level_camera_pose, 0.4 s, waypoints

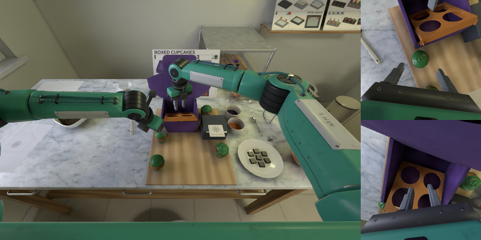R -3 508 551, 0 100 -1, 87 0 49, 34. L -107 497 394, 17 94 30, 87 0 -50, 82. Base. Head 0 48. Camera 633, 0 74 67, 100 0 0
R499627388500600499587500549034 L473624349517594530587500450082 B500500500 E500500

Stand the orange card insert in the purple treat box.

R500632389500600499600500507034
